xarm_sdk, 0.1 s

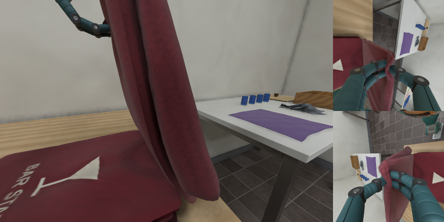R 337 -47 354, -5 -70 -71, 1 71 -70, 3, tips 0 -10 143, 12 10 145, -12 10 145. L 531 -59 342, -7 -71 -70, 2 -70 71, 3, tips 0 10 143, 12 -10 145, -12 -9 144. Base. Head -26 17. Camera 190 -41 237, 86 -42 -30, -43 -90 0
right.set_servo_cartesian([336.7, -46.6, 354.3, -135.2, -1.8, 177.4])
right.set_gripper_position(20)
right.move_thumb(0.0, -9.9, 143.2)
right.move_index(11.5, 10.0, 144.8)
right.move_middle(-11.5, 10.3, 145.1)
left.set_servo_cartesian([530.6, -58.8, 342.1, 134.6, 3.6, -2.3])
left.set_gripper_position(18)
left.move_thumb(0.0, 10.0, 142.8)
left.move_index(11.5, -10.1, 144.9)
left.move_middle(-11.5, -9.4, 144.2)
base.move(0.0, 0.0, 0.0)
head.move(-25.7, 17.2)

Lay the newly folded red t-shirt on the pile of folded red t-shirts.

right.set_servo_cartesian([336.8, -36.0, 344.7, -135.2, -1.8, 177.4])
right.set_gripper_position(0)
right.move_thumb(0.0, 14.9, 128.3)
right.move_index(11.5, -9.7, 135.1)
right.move_middle(-11.5, -9.1, 135.9)
left.set_servo_cartesian([530.8, -47.6, 332.5, 134.5, 3.6, -2.3])
left.set_gripper_position(0)
left.move_thumb(0.0, -13.0, 129.0)
left.move_index(11.5, 9.4, 135.6)
left.move_middle(-11.5, 8.4, 135.7)
base.move(0.0, 0.2, 0.0)
head.move(-25.6, 17.2)
